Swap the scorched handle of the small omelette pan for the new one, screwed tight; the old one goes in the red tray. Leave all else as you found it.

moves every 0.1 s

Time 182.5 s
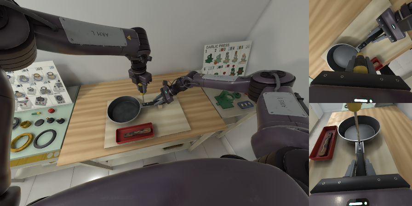C553 R503641357425564484480500598028e597558312 L486607354500600501582500443029e446511290

L498501498500552500500e503503502
L499501498500552500500e503504502
L499501498500552500500e504503502
L499501498500552500500e504504503
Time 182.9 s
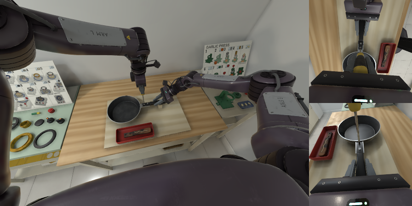C553 R503641357425564484480500598028e597558312 L486607354501600501517500401029e446511290

L499501498500549500500
L499501498499530500500e506501501
L499501498500510501500
hold
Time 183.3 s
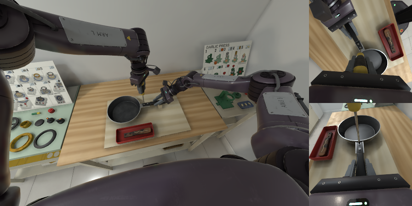C553 R503641357425564484480500598028e597558312 L486607353500600500461500408029e447511290

L499501498499500500500
hold
hold
L499497498
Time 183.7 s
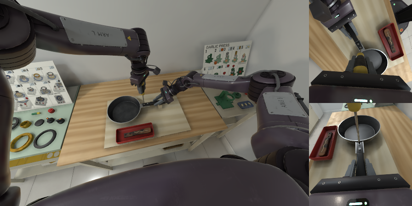C553 R503641357425564484480500598028e597558311 L486607354500600500461500408029e447511290

L499494498500496500500
L499494498500478500500
L499497499500458500500
L499499499500449500500
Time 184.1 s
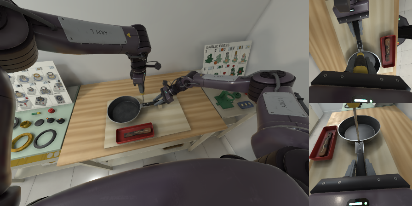C553 R503641357425564484480500598028e597558311 L486606353500600500503500400029e445512291

L499500499500448500500
L499500499500449500500
L499499499500449500500
L499499499500448500500
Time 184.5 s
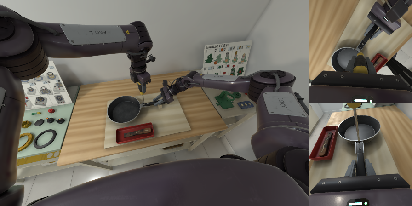C553 R503641357425564484480500598028e597558311 L486606353500600500566500425029e442518293

L498499498500448500500e500507503
L498499498500449500500e503501501
L499499499501448501500e504500500
L499500498500448500500e504501501
